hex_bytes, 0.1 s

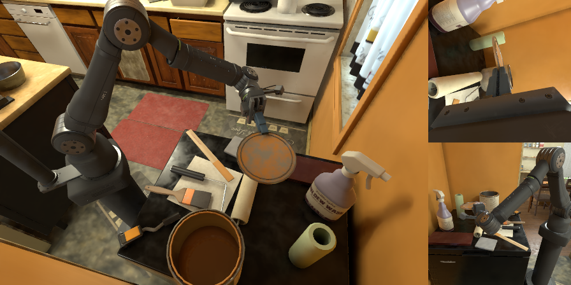R 115 500 430, 17 12 -98, 2 -99 -12, 3. Camera 704, -5 78 62, 100 7 0

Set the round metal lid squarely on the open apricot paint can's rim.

72487987E7DD7EF7FDFFF
